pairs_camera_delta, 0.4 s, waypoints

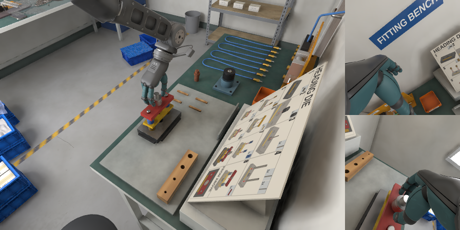R -55 -62 736, 3 68 74, -64 58 -50, 43, tips 15 18 124, 24 76 125, 7 76 125, -10 40 66. L 325 -402 573, 3 67 74, -83 -39 39, 96, tips 15 12 123, 21 -106 124, 4 -106 125, -13 -107 122. Camera 658, -3 -67 -74

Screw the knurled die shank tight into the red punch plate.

R: position x=+0 y=+0 z=+0 rotation rx=+0.0 ry=+0.0 rz=+0.0 grip=-9 thumb thumb_x=+0 thumb_y=+5 thumb_z=+0 index index_x=+0 index_y=-5 index_z=+0 middle middle_x=+0 middle_y=-5 middle_z=+0 ring ring_x=+0 ring_y=+0 ring_z=+0 | L: position x=+0 y=+0 z=+0
